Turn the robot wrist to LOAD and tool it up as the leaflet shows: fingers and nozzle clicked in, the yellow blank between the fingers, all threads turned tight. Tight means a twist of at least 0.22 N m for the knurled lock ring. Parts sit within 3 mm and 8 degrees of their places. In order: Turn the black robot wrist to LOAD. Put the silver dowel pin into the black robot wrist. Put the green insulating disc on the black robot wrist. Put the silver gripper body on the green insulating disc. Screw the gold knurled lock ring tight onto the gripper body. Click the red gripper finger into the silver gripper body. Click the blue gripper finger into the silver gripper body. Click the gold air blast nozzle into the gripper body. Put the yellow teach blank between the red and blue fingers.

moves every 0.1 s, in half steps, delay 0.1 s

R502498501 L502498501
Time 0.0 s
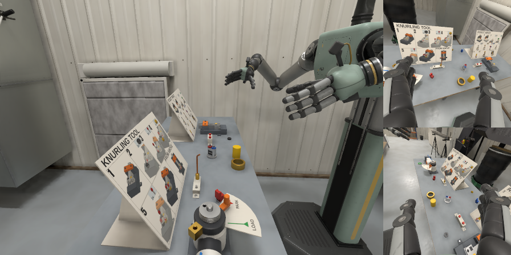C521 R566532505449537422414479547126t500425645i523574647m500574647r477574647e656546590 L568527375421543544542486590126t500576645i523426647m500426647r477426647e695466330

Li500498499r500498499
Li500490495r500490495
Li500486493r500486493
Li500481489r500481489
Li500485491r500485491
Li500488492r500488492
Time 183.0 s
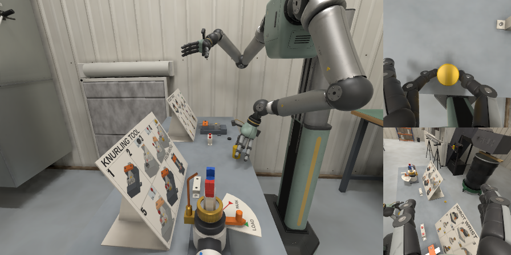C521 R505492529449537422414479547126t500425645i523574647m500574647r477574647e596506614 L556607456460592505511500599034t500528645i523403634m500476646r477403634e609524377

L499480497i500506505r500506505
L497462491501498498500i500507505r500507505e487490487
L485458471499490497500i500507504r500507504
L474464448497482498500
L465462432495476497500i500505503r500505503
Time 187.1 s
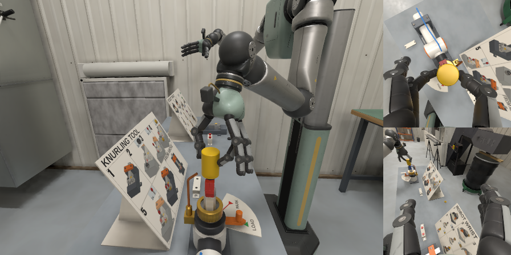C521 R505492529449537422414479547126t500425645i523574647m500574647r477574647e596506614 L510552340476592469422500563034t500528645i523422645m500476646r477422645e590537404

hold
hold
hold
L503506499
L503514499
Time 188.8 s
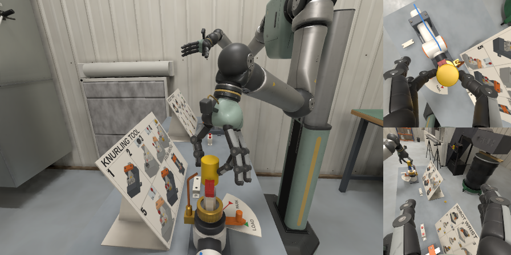C521 R505492529449537422414479547126t500425645i523574647m500574647r477574647e596506614 L510556340475592469422500563039t500530645i523422645m500473646r477422645e591538405

Lt500507500i500492496m500492500r500492496
Li500486492r500486492
Lt500504500i500483489m500495500r500483489
Lt500501500i500487491r500487491
Li500489492r500489492
Li500493494r500493494
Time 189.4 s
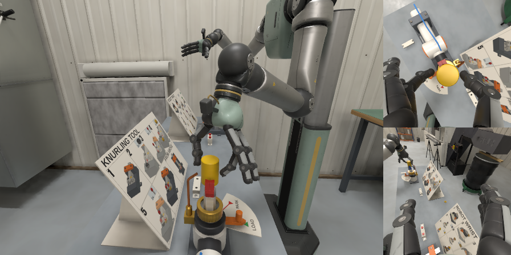C521 R505492529449537422414479547126t500425645i523574647m500574647r477574647e596506614 L510556340475592469422500563051t500535645i523404634m500467646r477404634e591538405

Li500495496r500495496
hold
hold
L507476507
L514452516
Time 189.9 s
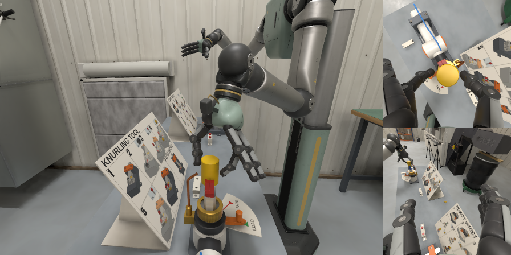C521 R505492529449537422414479547126t500425645i523574647m500574647r477574647e596506614 L510554341475592469422500563051t500535645i523397629m500467646r477397629e591538405

L515438517499500502500
L515432514497500505500
L511422509490500508500
L505412503486500510500
L503410502485500512500
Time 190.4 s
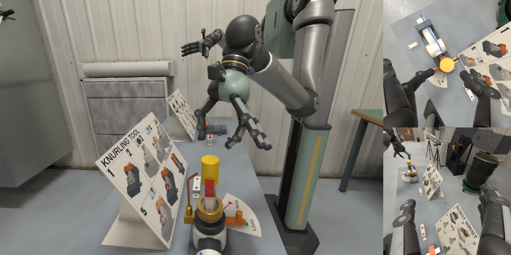C521 R505492529449537422414479547126t500425645i523574647m500574647r477574647e596506614 L513534344470588463422500563051t500535645i523397629m500467646r477398629e593536399

L503416502488500511500e494488477
L503434502490500508500e490490482
L502452501491500506500
L502474501
hold
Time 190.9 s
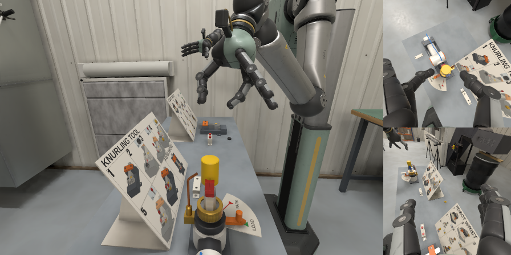C521 R505492529449537422414479547126t500425645i523574647m500574647r477574647e596506614 L513518344464582455422500563051t500535645i523397629m500467646r477398629e592533393

hold
hold
hold
hold
hold
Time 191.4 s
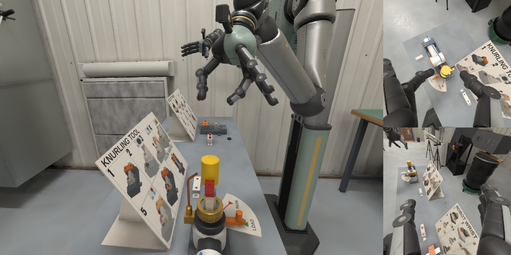C521 R505492529449537422414479547126t500425645i523574647m500574647r477574647e596506614 L513518344464582455422500563051t500535645i523397629m500467646r477398629e592533394

hold
hold
hold
hold
hold
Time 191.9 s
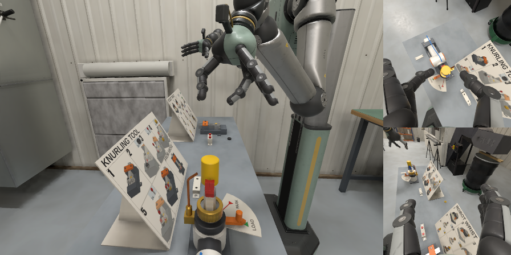C521 R505492529449537422414479547126t500425645i523574647m500574647r477574647e596506614 L513518344464582455422500563051t500535645i523397629m500467646r477398629e592533394

done
